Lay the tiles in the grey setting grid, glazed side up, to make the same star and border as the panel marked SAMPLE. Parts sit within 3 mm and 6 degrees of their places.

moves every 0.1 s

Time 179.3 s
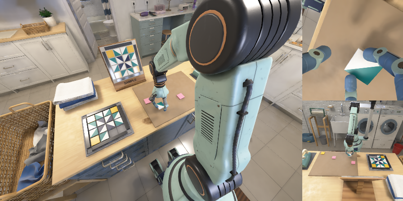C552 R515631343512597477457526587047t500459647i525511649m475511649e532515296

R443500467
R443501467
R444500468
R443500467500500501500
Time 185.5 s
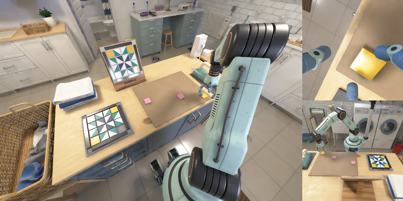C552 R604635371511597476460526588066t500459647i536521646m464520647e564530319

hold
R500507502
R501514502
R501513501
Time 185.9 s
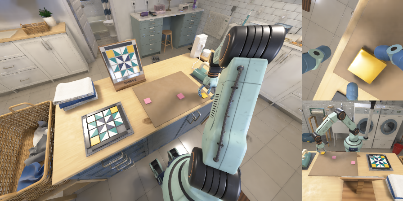C552 R604638372511597476460526588066t500459647i536521646m464520647e565531321

R500508500
hold
hold
hold
Ri492495502m509495502
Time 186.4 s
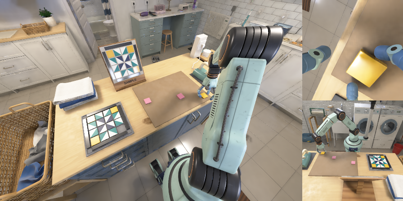C552 R604640372511597476460526588066t500459647i536520647m464520647e565532322

hold
Ri491495501m510495501
Ri489494499m512494499
Ri488493499m513493498
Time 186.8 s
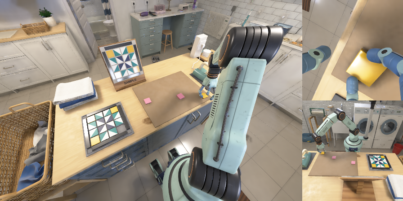C552 R604640372511597477460526588050t500459647i526514648m475514648e565532322

Ri488494498m513493497
Ri487494497m515494495
Ri486496496m516496495
hold
Rm516498495
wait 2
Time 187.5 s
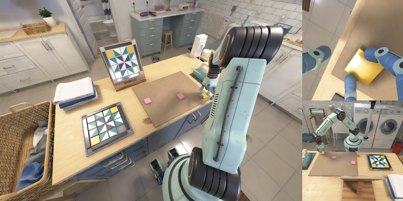C552 R604639372511597477460526588048t500459647i525512649m475510649e565532321

R499494499
R495486497
R480481491
R463481485500499500500
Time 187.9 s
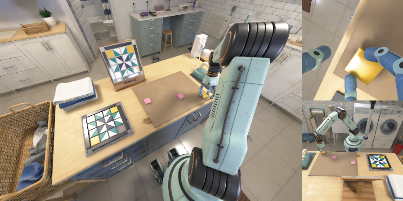C553 R599635370511597477460526588047t500459647i526511649m476510649e562528318

R452487480
R447495477
R445499476
R444500476499499501500
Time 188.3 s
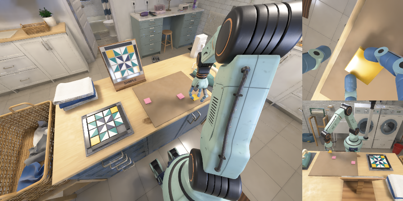C552 R577631360512597477459526588047t500459647i526511649m476510649e550519308

R445500476
R446500476
R445500476
R444500476500499501500
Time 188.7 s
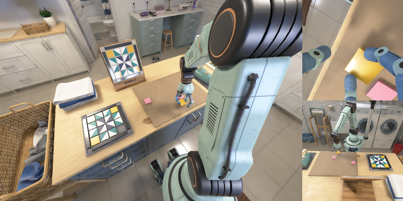C552 R553631350512597477458526587047t500459647i526511649m476510649e542514299

R444500476
R444500476
R444500475499500501500
R445500476499499501500
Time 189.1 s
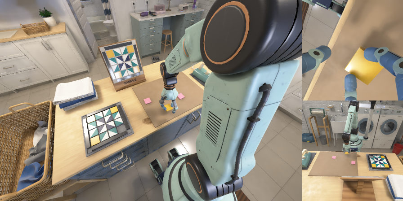C552 R531631340513597477458526587047t500459647i526511649m476510649e536512292

R445500476
R445500476
R444500476
R443500476
